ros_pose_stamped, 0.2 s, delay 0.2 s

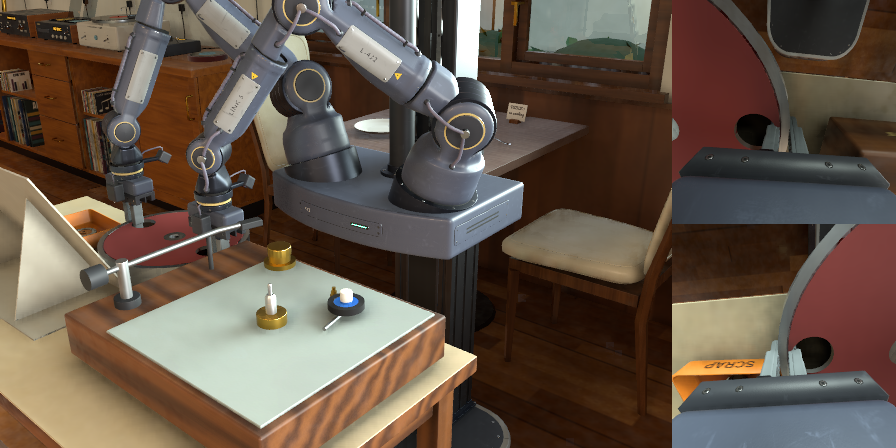R 367 -417 19, 0 0 -100, -1 100 0, 11. L 365 -130 19, -1 0 -100, -1 100 0, 11. Base. Camera 1108 873 593, -68 -64 -37, -68 74 -3
right_pose: {position: {x: 0.3672, y: -0.4167, z: 0.0188}, orientation: {x: 0.003, y: -1.000, z: 0.000, w: 0.000}}
right_gripper: {position: 0.0106}
left_pose: {position: {x: 0.3648, y: -0.1299, z: 0.0188}, orientation: {x: 0.003, y: -1.000, z: -0.001, w: 0.003}}
left_gripper: {position: 0.0106}
base: {forward: 0.0000, left: 0.0000, turn_left: 0.000}

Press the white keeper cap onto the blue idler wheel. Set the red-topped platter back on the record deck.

right_pose: {position: {x: 0.3673, y: -0.4169, z: 0.0537}, orientation: {x: 0.004, y: -1.000, z: 0.000, w: 0.000}}
right_gripper: {position: 0.0000}
left_pose: {position: {x: 0.3648, y: -0.1303, z: 0.0538}, orientation: {x: 0.005, y: -1.000, z: -0.002, w: 0.003}}
left_gripper: {position: 0.0000}
